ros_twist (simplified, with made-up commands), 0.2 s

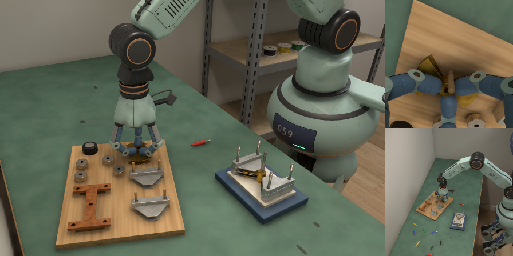R 520 -111 25, 0 0 -100, 62 78 0, 12, tips 0 -17 132, 12 7 132, -9 5 132. Base. Camera 890 457 497, -59 -62 -52, -74 67 3

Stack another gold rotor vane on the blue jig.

twist: {linear: {x: -0.002, y: 0.002, z: 0.064}, angular: {x: 0.00, y: 0.00, z: 0.00}}
gripper: {position: 0.000}
thumb: {thumb_x: 0.000, thumb_y: 0.000, thumb_z: 0.000}
index: {index_x: -0.006, index_y: -0.004, index_z: -0.004}
middle: {middle_x: 0.000, middle_y: 0.000, middle_z: 0.000}
cmd_vel: {linear: {x: 0.000, y: 0.000}, angular: {z: 0.00}}
